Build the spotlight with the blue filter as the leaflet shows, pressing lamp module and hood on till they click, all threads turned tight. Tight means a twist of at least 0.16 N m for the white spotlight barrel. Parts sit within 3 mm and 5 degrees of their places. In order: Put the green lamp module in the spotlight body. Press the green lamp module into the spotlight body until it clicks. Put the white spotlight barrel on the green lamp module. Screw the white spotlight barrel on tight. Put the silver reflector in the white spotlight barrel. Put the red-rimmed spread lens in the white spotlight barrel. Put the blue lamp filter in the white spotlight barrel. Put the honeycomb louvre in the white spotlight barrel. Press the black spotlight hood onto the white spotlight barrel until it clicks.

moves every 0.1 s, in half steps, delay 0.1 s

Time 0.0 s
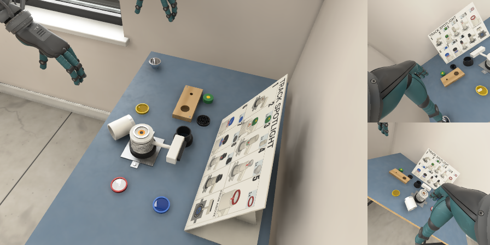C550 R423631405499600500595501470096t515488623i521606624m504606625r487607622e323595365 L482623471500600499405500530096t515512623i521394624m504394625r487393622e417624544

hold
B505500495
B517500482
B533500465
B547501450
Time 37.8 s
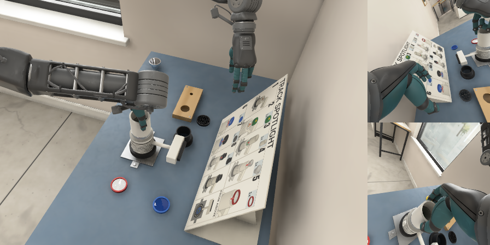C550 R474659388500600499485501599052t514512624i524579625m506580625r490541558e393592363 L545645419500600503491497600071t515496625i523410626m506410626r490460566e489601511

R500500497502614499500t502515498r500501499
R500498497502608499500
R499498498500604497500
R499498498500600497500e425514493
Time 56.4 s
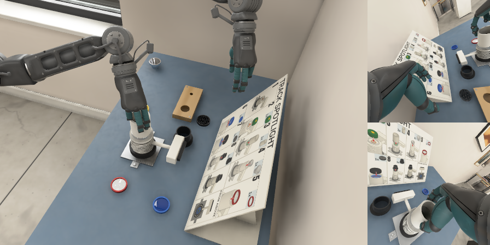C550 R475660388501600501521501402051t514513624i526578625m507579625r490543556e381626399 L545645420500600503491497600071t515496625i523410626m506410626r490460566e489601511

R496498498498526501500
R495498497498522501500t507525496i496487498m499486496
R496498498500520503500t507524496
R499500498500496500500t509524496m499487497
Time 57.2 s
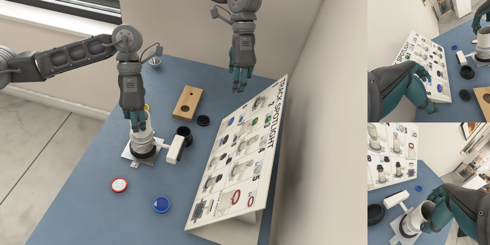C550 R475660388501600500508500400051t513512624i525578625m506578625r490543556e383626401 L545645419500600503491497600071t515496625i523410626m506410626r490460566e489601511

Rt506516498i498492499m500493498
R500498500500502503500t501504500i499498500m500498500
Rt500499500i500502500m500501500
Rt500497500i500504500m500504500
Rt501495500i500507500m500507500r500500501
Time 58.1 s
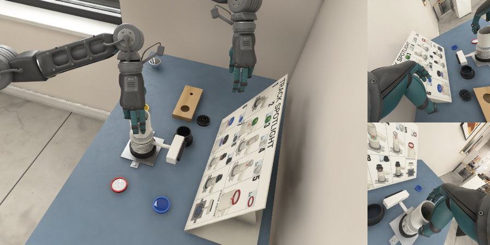C550 R475659388500600500507500400074t514502624i524591626m506590625r490541561e384626401 L545645419500600503491497600071t515496625i523410626m506410626r490460566e489601511

R499498498500450500500r500500503
R499500498500438500500
R498496501500440500500r500500501e453490448
R501476502500458500500
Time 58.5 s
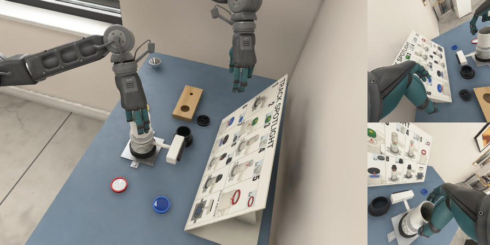C550 R475659388499600500535500406073t515503624i524590626m506591625r490540565e377626395 L545645419500600503491497600071t515496625i523410626m506410626r490460566e489601511

R501450502500476500500
R501424514502480499500
R498412532500476500500
R499430570500472500500
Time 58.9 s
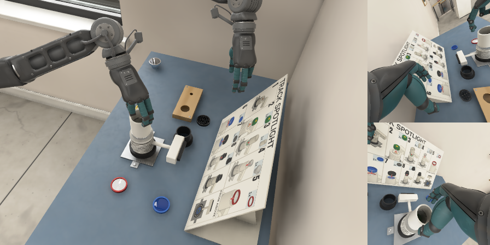C550 R475648390500600500558500419073t515503624i524590626m506591625r490540566e375623388 L545645419500600503491497600071t515496625i523410626m506410626r490460566e489601511

R502466603500468500500e518502514
R501506624500470500500e515510526
R500528622500474500500e511514537
R501540624501476502500e512516544
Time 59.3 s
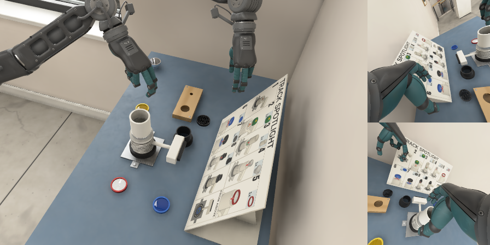C550 R475642411500600499574500433073t515503624i524590626m506591625r490540566e378625393 L545645419500600503491497600071t515496625i523410626m506410626r490460566e489601511

R503542623501478502500e513514546
R503542623500478500500e513512546
R502544621502476499500e514512547
R502544621502476499500e516510549
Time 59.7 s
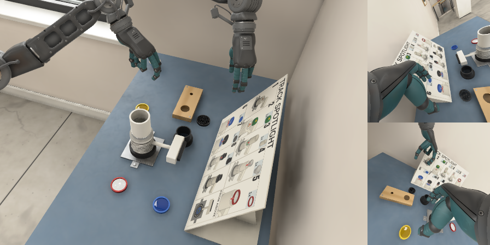C550 R475651437500600499584500446073t515503624i524590626m506591625r490540566e382627403 L545645419500600503491497600071t515496625i523410626m506410626r490460566e489601511

R502542621500478500500e518508552
R501540624500478500500e521504555
R501542624502476499500
R502544621502474499500e527498547
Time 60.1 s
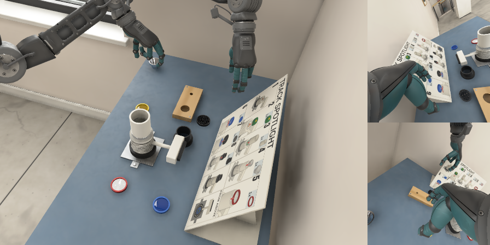C550 R476660462500600499592500461073t515503624i524590626m506591625r490540566e386628414 L545645419500600503491497600071t515496625i523410626m506410626r490460566e489601511

R500546620503474500500e553482525
R503550607500476500500e570470508
R501554586500480500500e560472511
R501552553501486502500e528486513
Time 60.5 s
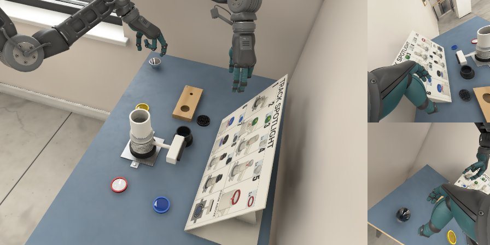C550 R476670485500600499597500477073t515503624i524590626m506591625r490540566e398624419 L545645419500600503491497600071t515496625i523410626m506410626r490460566e489601511

R499542524503490500500e506496508
R499526506
hold
hold
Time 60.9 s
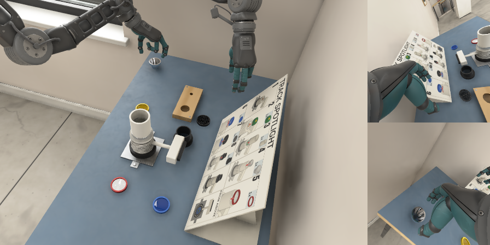C550 R476677491500600500599500483073t515503624i524590626m506591625r490540566e398623420 L545645419500600503491497600071t515496625i523410626m506410626r490460566e489601511

hold
hold
hold
hold
R505516503t500505500i500496500m500495500
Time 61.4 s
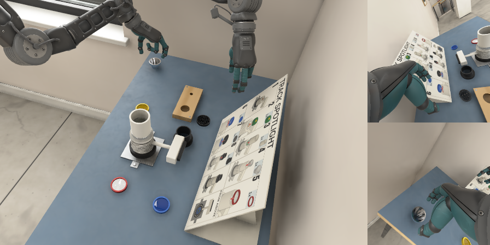C550 R476677491500600500599500483073t515503624i524590626m506591625r490540566e398623420 L545645419500600503491497600071t515496625i523410626m506410626r490460566e489601511

R508532507
R509540508t500505500m500495500
R506538508t500501500i500501500m500499500
R502536503t500508500i499497500m500496500r500500499
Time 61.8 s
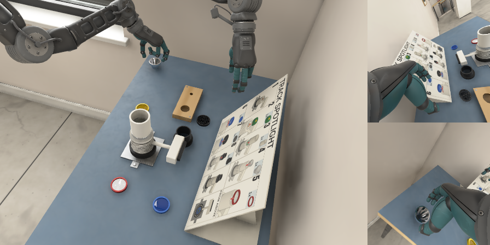C550 R478684492500600500599500483063t515508624i524587626m506586625r490540566e398624423 L545645419500600503491497600071t515496625i523410626m506410626r490460566e489601511

R500530500t500501500i500497500m500499500r500500501
R500516500t501509500i500496500m500495499r500500499
Rt500498500i500499500m500501500r500500501
hold
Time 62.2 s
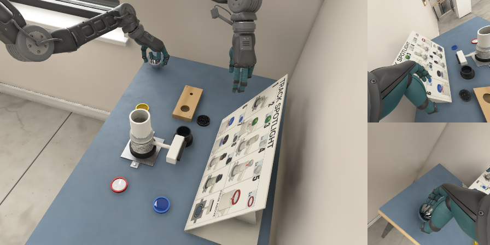C550 R478688492500600500599500483054t515514625i524584626m506582625r490540565e398624425 L545645419500600503491497600071t515496625i523410626m506410626r490460566e489601511

hold
Rt500504500i500495500m500495500
Rt500505500i500490500m500490500
Ri500496500m500495500
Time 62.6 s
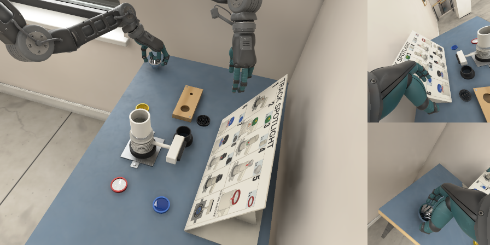C550 R478688492500600500599500483050t515513625i524579626m506579625r490540566e398624425 L545645419500600503491497600071t515496625i523410626m506410626r490460566e489601511

Rt500504500i500495500m500495500
Rt500504500
R500502500t500504500
Rt500503499i500498499r500500499
Rt501507499i500496499m500497499r500500498
Rt501512498i499494499m500495498r500500497
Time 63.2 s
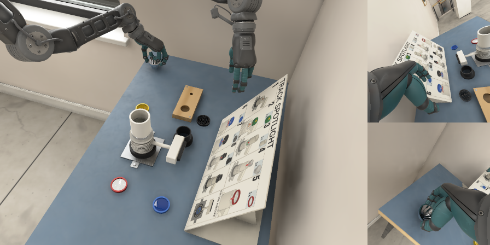C550 R478688492500600500599500483044t515516624i524575625m506575625r490540565e398624425 L545645419500600503491497600071t515496625i523410626m506410626r490460566e489601511

R500500500r500500497
R499496498t501512499i499493499m500494499r500500497
R499476493r500500497
R499454480r500500497e505498471
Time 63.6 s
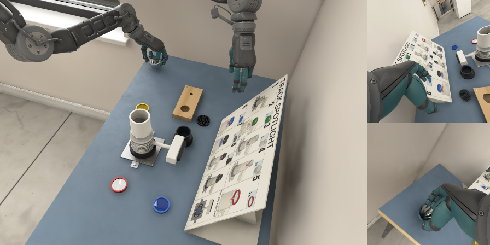C550 R477687492500600500599500483043t515517624i524575625m506574625r490540561e398624424 L545645419500600503491497600071t515496625i523410626m506410626r490460566e489601511

R500436449r500501497e500496442
R497430416e491496418
R494430393r500501497e481492402
R493434385
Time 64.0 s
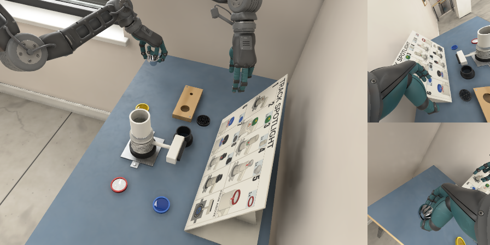C550 R477673477500600500599500483043t515517625i524575625m506574625r490541558e396623408 L545645419500600503491497600071t515496625i523410626m506410626r490460566e489601511

R494436380
R494436380r500501499
R494438380498500501500e470468407
R494438380e469462410
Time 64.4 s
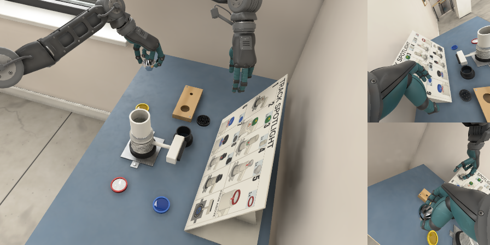C550 R475660452500600500599500483043t515517625i524575625m506574625r490542556e389618388 L545645419500600503491497600071t515496625i523410626m506410626r490460566e489601511

R496438378e465458413
R493440378
R494446377
R493456373
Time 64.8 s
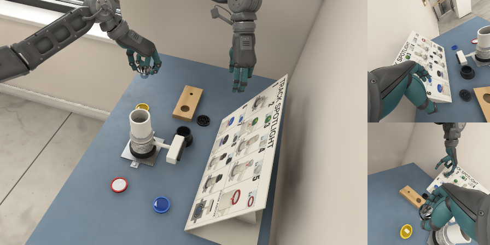C550 R474647426500600500599500483043t515517625i524575625m506574625r490543556e380610371 L545645419500600503491497600071t515496625i523410626m506410626r490460566e489601511

R494466370
R494474370e443446441
R495486374e446448448
R495492384
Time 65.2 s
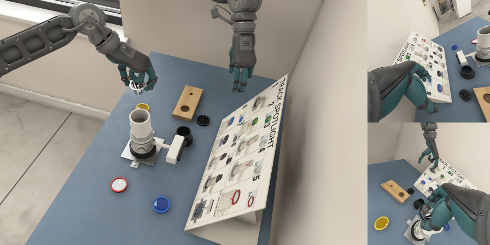C550 R473642403500600500599500483043t515517625i524575625m506574625r490543556e372602362 L545645419500600503491497600071t515496625i523410626m506410626r490460566e489601511

R495498410
R497500438
R499500470
R500500490
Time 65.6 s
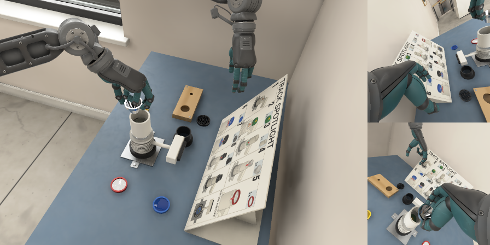C550 R472641386500600500599500483043t515517625i524575625m506574625r490543556e364595356 L545645419500600503491497600071t515496625i523410626m506410626r490460566e489601511

R500500500
hold
hold
R507514509484500502500
R514526517468500505500
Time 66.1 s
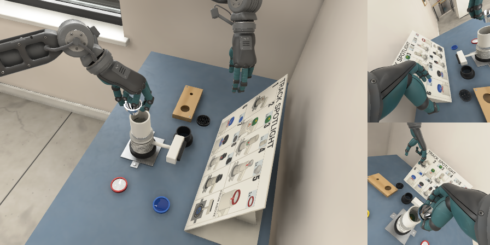C550 R472642385499600496599500483043t515517625i524575625m506574625r490543556e364595356 L545645419500600503491497600071t515496625i523410626m506410626r490460566e489601511

R516532523464500506500
R512530518468500505500
R507528509480500503500
R505526506
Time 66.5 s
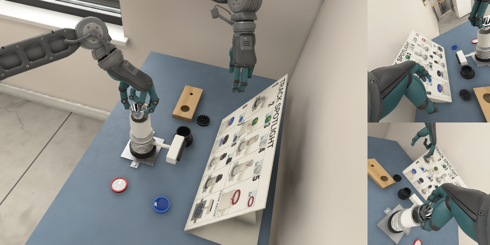C550 R475648388496597476599500483043t515517625i524575625m506574625r490543556e371599360 L545645419500600503491497600071t515496625i523410626m506410626r490460566e489601511

R501526502
R500524500
R500516500
R502506503
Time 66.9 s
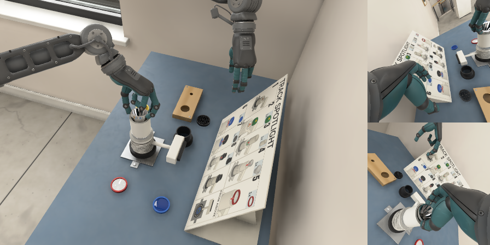C550 R475653389495597475599500483043t515517625i524575625m506574625r490543556e373602362 L545645419500600503491497600071t515496625i523410626m506410626r490460566e489601511

Rt500512498r500501500
hold
hold
Rt500506499i500497499m500497499
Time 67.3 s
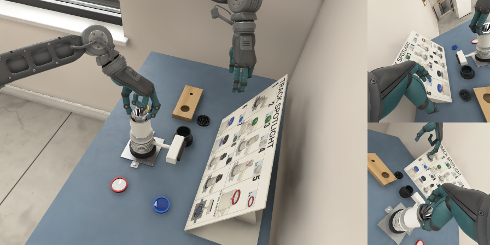C550 R475653389495597475599500483042t515517624i524575625m506574625r490544556e373602362 L545645419500600503491497600071t515496625i523410626m506410626r490460566e489601511

Rt501500500i500499500m500499500r500499500
Rt500498500i500502500m500502500
Rt500496500i500505500m500505500
Rt500493500i500509500m500510500r500499502
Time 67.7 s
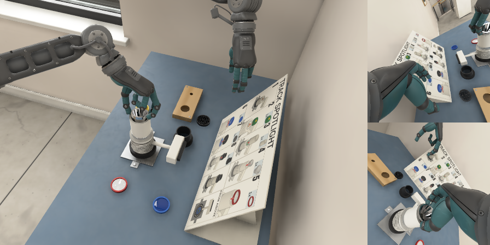C550 R475653389496597475599500483046t515514624i524576625m506576625r490543556e373602362 L545645419500600503491497600071t515496625i523410626m506410626r490460566e489601511

Rt500495500m500508500r500499505
Rr500499505
Ri500501500m500501500r500499506
Rr500499505
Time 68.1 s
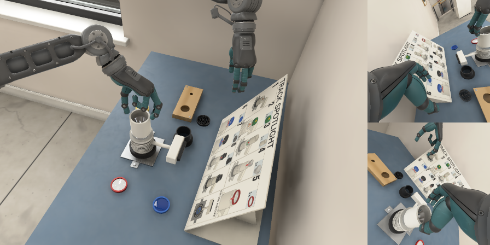C550 R475653389496597475599500483060t515509624i524584625m506584625r490541562e373602362 L545645419500600503491497600071t515496625i523410626m506410626r490460566e489601511

Rt500501500r500499504
Rt500501500
hold
hold
R492484486502500499500t500497500i500503500m500503500
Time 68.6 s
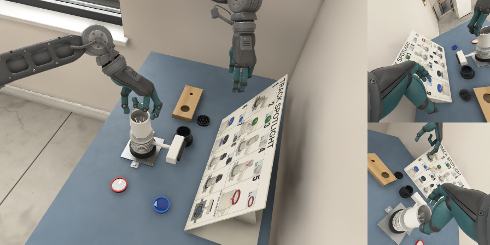C550 R475653389496597475599500483059t515510624i524584625m506584625r490540566e373602362 L545645419500600503491497600071t515496625i523410626m506410626r490460566e489601511

R484474467506502498500
R469480435509504498500t500497500e448462467
R458502411513504497500
R452532398516504498500
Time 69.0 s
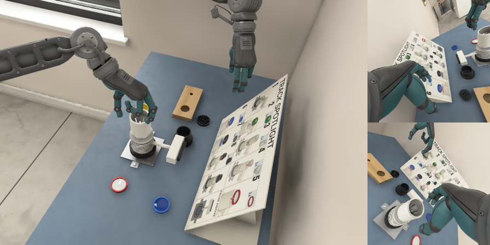C550 R471650380496598479598500481065t515507624i524587625m506587625r490540566e367598358 L545645419500600503491497600071t515496625i523410626m506410626r490460566e489601511

R453564402516506498500
R459586413516506498500
R463598425516506498500
R470600437515506496500
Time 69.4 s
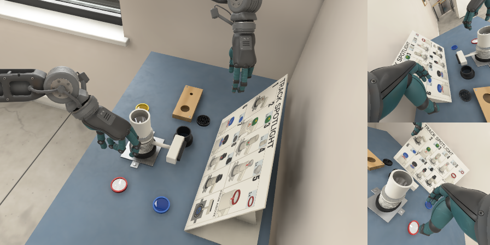C550 R461666359498600492597501477065t515507624i524587625m506587625r490540566e352593355 L545645419500600503491497600071t515496625i523410626m506410626r490460566e489601511

R477594452512504496500
R488574472510502497500
R494554487506502498500
R499528496
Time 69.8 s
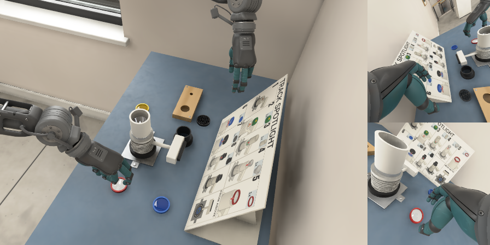C550 R457682353500600500597500475065t515507624i524587625m506587625r490540566e351596357 L545645419500600503491497600071t515496625i523410626m506410626r490460566e489601511

hold
hold
hold
hold
R505516506t500504500i500496500m500496500
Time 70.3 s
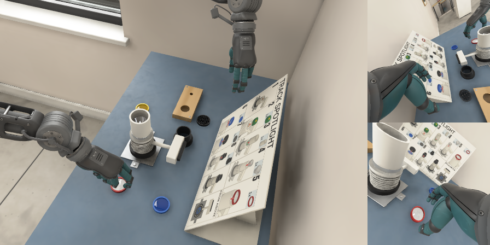C550 R457683353500600499597500475065t515507624i524587625m506587625r490540566e352597358 L545645419500600503491497600071t515496625i523410626m506410626r490460566e489601511

R509532511501500502500t500505500i500498500m500498500e519514508
R510542513t500503500i500497500m500497500e523518510
R508538507t500503500i500498500m500498500
R502534503t500501500i500499500m500499500
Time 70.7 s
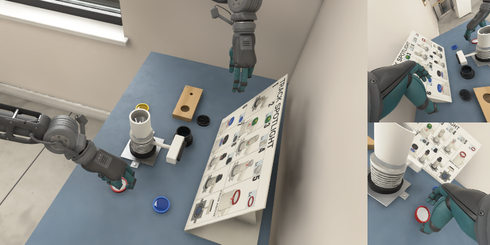C550 R459691354499600500597501475058t515511624i524583625m506584625r490540566e355600359 L545645419500600503491497600071t515496625i523410626m506410626r490460566e489601511

R502528503t500499500
R501518502t500499500
hold
hold
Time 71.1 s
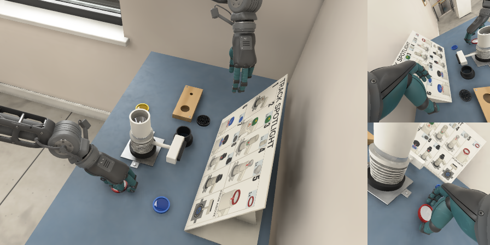C550 R459694355500600500597500475058t515510624i524583625m506583625r490540566e357602361 L545645419500600503491497600071t515496625i523410626m506410626r490460566e489601511

hold
Rt500505500i500495500m500495500
hold
Ri500495500
Rt500505500i500495500m500495500
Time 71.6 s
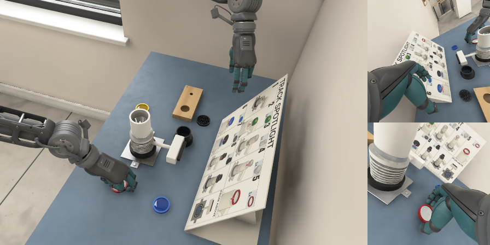C550 R459694355499600500597500475054t515510624i524579625m506579625r490540566e357602361 L545645419500600503491497600071t515496625i523410626m506410626r490460566e489601511

Rt500505500i500495500m500495500
Rt500501500i500499500m501500500
Rt500507500i499497500m500499500
Rt501511499i499495499m500497499r500500497
Rt501514499i499494499m499495499
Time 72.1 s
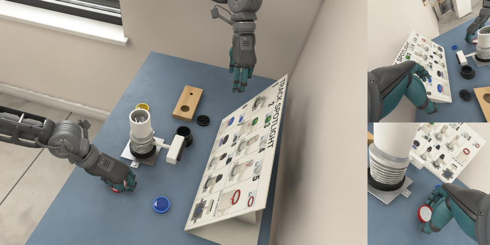C550 R459694355500600500597500475049t515512624i524576626m506575625r490540566e357602361 L545645419500600503491497600071t515496625i523410626m506410626r490460566e489601511

Rt501513499i500494499m500495499r500500497
R500494500t501513499m500495500r500500497
R500474500m500495499
R500442500t500512498i499494499r500500497
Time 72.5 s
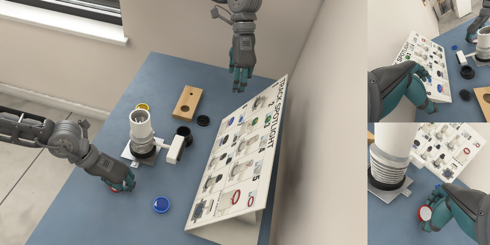C550 R459693355499600500597501475043t515516624i524573625m506573625r490540561e356601360 L545645419500600503491497600071t515496625i523410626m506410626r490460566e489601511

R499414498m500494498r500501497
R501394502
R503384508
R509386524r500501498
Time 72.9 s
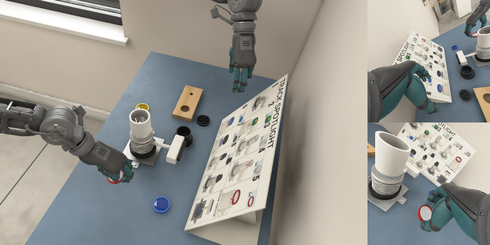C550 R459675355500600500597500475042t515516624i523573625m506573625r490541558e351593355 L545645419499600503491497600071t515496625i523410626m506410626r490460566e489601511

R516394543e499468483
R525408567
R533424584500500500500t501512499r500501499
R536444591
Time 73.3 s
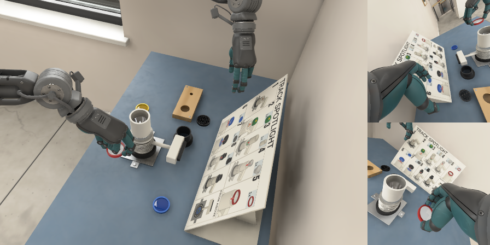C550 R463654365500600500597500474042t515516624i523573625m506573625r490542556e353590353 L545645419500600503491497600071t515496625i523410626m506410626r490460566e489601511

R536460591
R531474575
R523482555
R513490533
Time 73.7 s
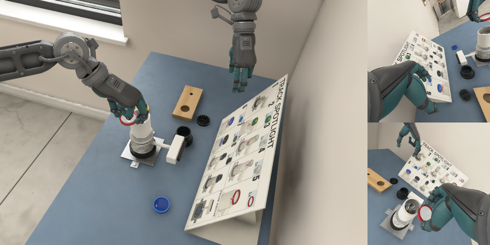C550 R470646382500600500597500475042t515516624i523573625m506573625r490543556e362595356 L545645419500600503491497600071t515496625i523410626m506410626r490460566e489601511

R505496516
hold
hold
hold
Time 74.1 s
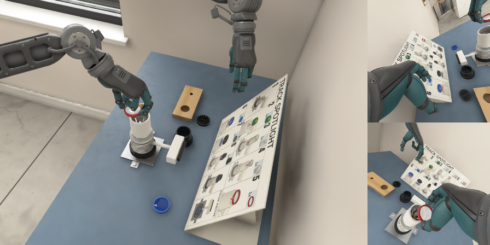C550 R472645385500600500597500475042t515516624i523573625m506573625r490543556e364595356 L545645419500600503491497600071t515496625i523410626m506410626r490460566e489601511

hold
R509516505501500502500
R518530514501500504500
R520534515e527512512
R516528510500500503500
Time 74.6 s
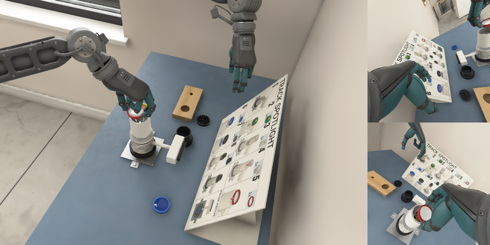C550 R474650388498600500597502475042t515516624i523573625m506573625r490543556e367598358 L545645419500600503491497600071t515496625i523410626m506410626r490460566e489601511

R507524502
R501522502
R498514501
R500506500
